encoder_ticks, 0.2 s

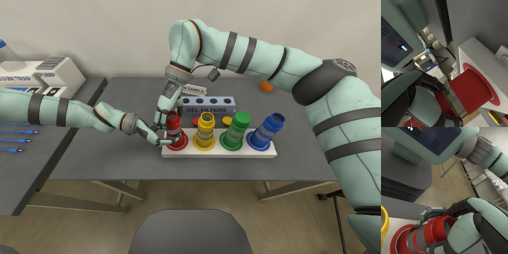R joints 101 32 -66 86 -83 99 83, 410 54 146, 0 0 -100, -79 62 0, 47, tips 13 9 105, 17 68 105, 4 69 105. L joints 106 73 -117 122 18 42 -46, 408 54 93, 47 -83 -29, 87 49 0, 41, tips 12 -9 105, 17 -63 105, 3 -63 105. Torso joints 191. Base. Head 0 43. Camera 174 1 440, 59 0 -81, 0 -100 0
3199,2413,1295,3023,1103,3178,2990,47,13,9,105,17,68,105,4,69,105,3253,2878,716,3442,2250,2521,1529,41,12,-9,105,17,-63,105,3,-63,105,191,0,0,2048,2048,2538

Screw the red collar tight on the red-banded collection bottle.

3204,2408,1291,3012,1105,3192,2966,52,13,6,105,17,71,105,4,72,105,3253,2879,716,3441,2249,2523,1529,26,15,-43,96,17,-42,100,3,-49,101,191,0,0,2048,2048,2538
